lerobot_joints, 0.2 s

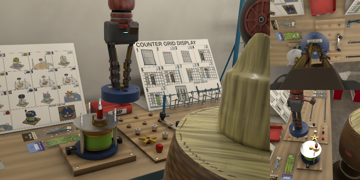R joints 33 3 32 107 -1 36 8, 422 -258 179, 1 -2 -100, -65 -76 1, 19. Torso joints 269. Camera 84 472 385, 36 -89 -28, -93 -38 2
{"j1.pos": 33.2, "j2.pos": 3.3, "j3.pos": 32.2, "j4.pos": 107.0, "j5.pos": -0.7, "j6.pos": 36.4, "j7.pos": 8.1, "grip.pos": 15, "t1.pos": 268.7}

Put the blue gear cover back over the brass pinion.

{"j1.pos": 28.5, "j2.pos": -1.2, "j3.pos": 30.5, "j4.pos": 109.8, "j5.pos": 0.1, "j6.pos": 40.5, "j7.pos": 12.2, "grip.pos": 8, "t1.pos": 268.7}
